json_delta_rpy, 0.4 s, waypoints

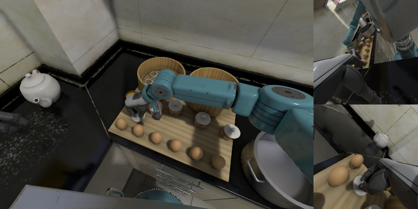R 443 123 37, 0 0 -100, 18 98 0, 7, tips 15 34 124, 21 56 126, 4 57 125. L 241 412 211, 1 0 -100, -37 93 0, 96, tips 15 12 123, 21 -106 124, 4 -106 125. Base. Head 6 54. Camera 148 8 535, 58 6 -81, 11 -99 0

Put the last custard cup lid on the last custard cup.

{"right": {"position": {"x": 13.2, "y": 5.9, "z": 48.1}, "rotation": {"roll": 0.0, "pitch": -0.1, "yaw": -1.0}, "grip": 0.00, "thumb": {"thumb_x": 1.0, "thumb_y": 7.9, "thumb_z": -1.9}, "index": {"index_x": 0.0, "index_y": -5.0, "index_z": -2.0}, "middle": {"middle_x": 0.3, "middle_y": -3.2, "middle_z": -1.3}}, "left": {"position": {"x": -0.2, "y": -0.3, "z": 0.3}}, "base": {"forward": -0.2, "left": -0.2, "turn_left": 0.0}}
